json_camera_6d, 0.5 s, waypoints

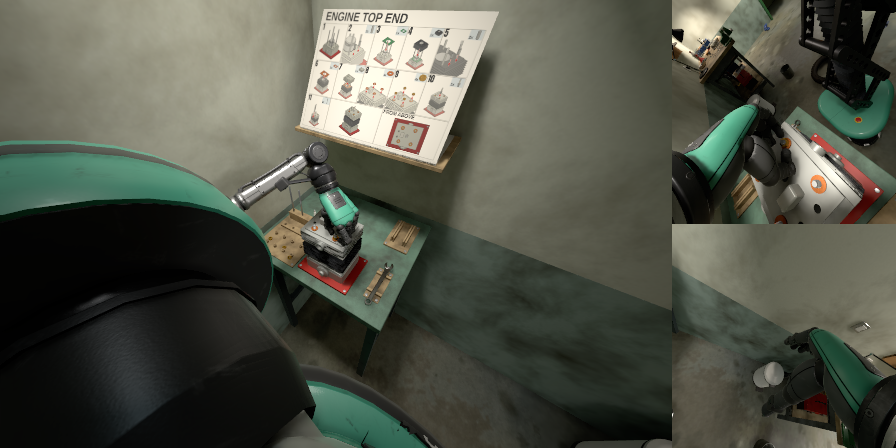R 578 178 26, 1 70 71, 68 -52 51, 96, tips 15 -12 123, 21 106 124, 4 106 125, -13 107 122, -28 104 102. L 1 40 604, 0 70 72, -61 -56 55, 10, tips 17 -29 107, 17 -65 108, 7 -44 74, -10 -40 66, -21 -39 60. Base. Head 43 45. Camera 641, -1 -70 -71
{"right": {"position": [0.578, 0.178, 0.026], "rotation": [-0.731, -0.482, 0.483, 0.682, -0.523, 0.511], "gripper": 0.096, "thumb": [0.015, -0.012, 0.123], "index": [0.021, 0.106, 0.124], "middle": [0.004, 0.106, 0.125], "ring": [-0.013, 0.107, 0.122], "little": [-0.028, 0.104, 0.102]}, "left": {"position": [0.001, 0.040, 0.604], "rotation": [-0.790, 0.441, -0.425, -0.613, -0.564, 0.553], "gripper": 0.010, "thumb": [0.017, -0.029, 0.107], "index": [0.017, -0.065, 0.108], "middle": [0.007, -0.044, 0.074], "ring": [-0.010, -0.040, 0.066], "little": [-0.021, -0.039, 0.060]}, "base": [0.000, 0.000, 0.000], "head": [0.751, 0.784]}

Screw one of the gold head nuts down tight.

{"right": {"position": [0.577, 0.179, 0.026], "rotation": [-0.731, -0.482, 0.483, 0.682, -0.524, 0.510], "gripper": 0.096, "thumb": [0.015, -0.012, 0.123], "index": [0.021, 0.106, 0.124], "middle": [0.004, 0.106, 0.125], "ring": [-0.013, 0.107, 0.122], "little": [-0.028, 0.104, 0.102]}, "left": {"position": [-0.002, 0.039, 0.604], "rotation": [0.123, 0.707, -0.696, -0.992, 0.092, -0.083], "gripper": 0.010, "thumb": [0.017, -0.029, 0.107], "index": [0.017, -0.064, 0.108], "middle": [0.007, -0.044, 0.074], "ring": [-0.010, -0.040, 0.066], "little": [-0.021, -0.039, 0.060]}, "base": [0.000, 0.000, 0.000], "head": [0.751, 0.784]}
